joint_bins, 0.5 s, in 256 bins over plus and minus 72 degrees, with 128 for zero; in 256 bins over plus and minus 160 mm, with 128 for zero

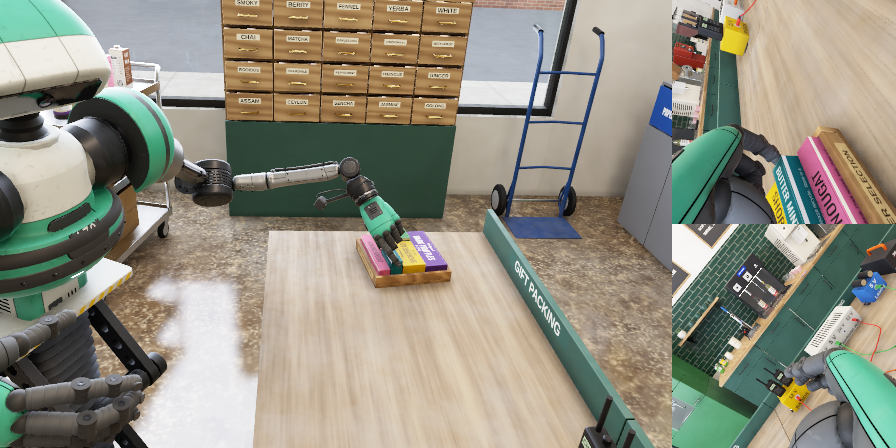R joints 1 40 42 129 -90 67 -109, 418 -301 409, 35 93 -10, 93 -36 -10, 96, tips 15 -12 123, 21 106 124, 4 106 125, -13 107 122, -28 104 102. L joints 2 50 24 79 81 -67 -94, 472 563 64, 43 27 -86, -57 82 -2, 55, tips 15 1 125, 16 -92 126, 6 -45 63, -10 -42 56, -22 -42 51. Torso joints 322. Base. Camera 759 -604 769, -31 83 -47, 93 37 5

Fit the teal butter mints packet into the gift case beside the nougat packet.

128 128 128 128 128 128 128 255 128 128 128 128 128 128 128 128 128 128 128 128 128 128 128 129 127 126 126 127 129 127 105 128 128 128 128 128 128 128 128 128 128 128 128 128 128 128 128 128 128 128
